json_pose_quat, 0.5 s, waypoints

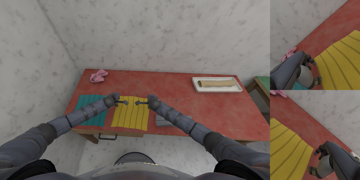R 523 -106 864, 2 0 -100, 100 -7 2, 24, tips 15 20 124, 15 74 125, 6 44 74, -10 40 66, -21 39 59. L 538 133 864, 2 0 -100, -100 8 -2, 24, tips 15 -20 124, 15 -74 125, 7 -43 74, -10 -40 66, -21 -39 60. Base. Head 0 54. Camera 123 1 1607, 58 0 -81, 0 -100 0
{"right": {"position": [0.523, -0.106, 0.864], "rotation": [0.005, 0.731, 0.682, 0.007], "gripper": 0.024, "thumb": [0.015, 0.020, 0.124], "index": [0.015, 0.074, 0.125], "middle": [0.006, 0.044, 0.074], "ring": [-0.010, 0.040, 0.066], "little": [-0.021, 0.039, 0.059]}, "left": {"position": [0.538, 0.133, 0.864], "rotation": [0.008, -0.680, 0.733, -0.007], "gripper": 0.024, "thumb": [0.015, -0.020, 0.124], "index": [0.015, -0.074, 0.125], "middle": [0.007, -0.043, 0.074], "ring": [-0.010, -0.040, 0.066], "little": [-0.021, -0.039, 0.060]}, "base": [0.000, 0.000, 0.000], "head": [0.001, 0.948]}

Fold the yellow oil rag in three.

{"right": {"position": [0.522, -0.099, 0.832], "rotation": [0.004, 0.744, 0.668, 0.006], "index": [0.015, 0.075, 0.125], "ring": [-0.010, 0.040, 0.065]}, "left": {"position": [0.549, 0.144, 0.832], "rotation": [0.008, -0.668, 0.744, -0.004], "thumb": [0.014, -0.019, 0.124], "little": [-0.021, -0.039, 0.059]}, "head": [-0.001, 0.948]}
